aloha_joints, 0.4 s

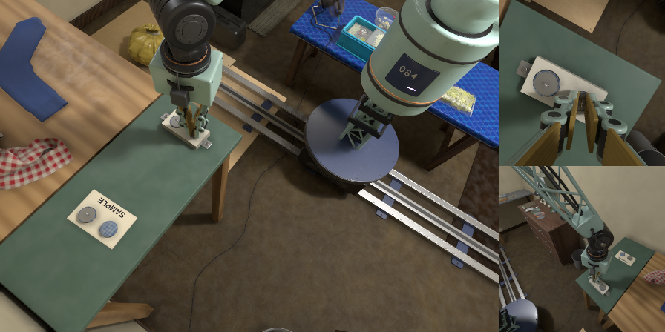R joints 31 49 99 0 31 -50, 720 -412 47, 0 0 -100, -34 94 0, 11. Torso joints 147. Camera 1026 -123 712, -41 -15 -90, -56 82 11
[0.537, 0.862, 1.735, -0.005, 0.548, -0.879, 0.06, 0.147]

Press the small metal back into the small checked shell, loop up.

[0.537, 0.875, 1.735, -0.004, 0.536, -0.880, 0.06, 0.147]
